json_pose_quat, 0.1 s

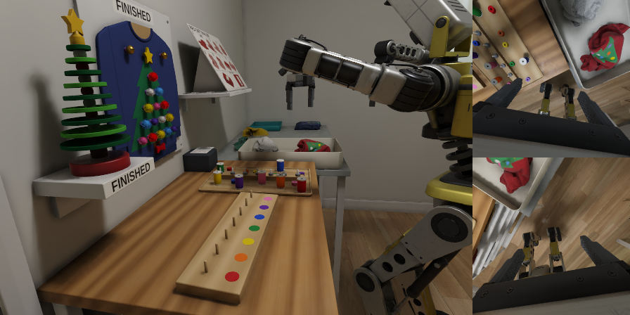R 306 -150 245, 0 0 -100, 0 -100 0, 110. L 462 160 255, 0 0 -100, 0 -100 0, 110. Base. Camera -278 989 356, 80 -54 -27, -58 -82 -5
{"right": {"position": [0.306, -0.150, 0.245], "rotation": [0.000, -1.000, 0.000, 0.000], "gripper": 0.110}, "left": {"position": [0.462, 0.160, 0.255], "rotation": [0.000, 1.000, 0.000, 0.000], "gripper": 0.110}, "base": [0.000, 0.000, 0.000]}

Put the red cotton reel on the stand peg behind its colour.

{"right": {"position": [0.306, -0.151, 0.245]}, "left": {"position": [0.459, 0.162, 0.253], "rotation": [-0.006, 1.000, 0.031, 0.001]}}
